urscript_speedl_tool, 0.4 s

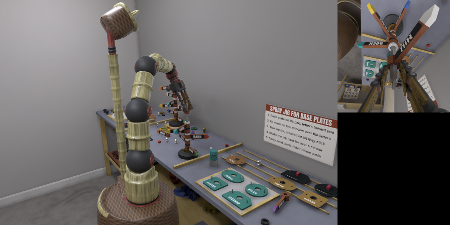R 98 434 1546, 38 87 -31, 62 0 78, 30. Base. Camera 761, -1 28 96, 100 5 0

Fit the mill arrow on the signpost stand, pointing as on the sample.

speedl(in_tool([0.056, -0.001, 0.099, 0.00, 0.00, 0.00]), a=5)
rq_move(214)
set_base([0.000, 0.000, 0.000])
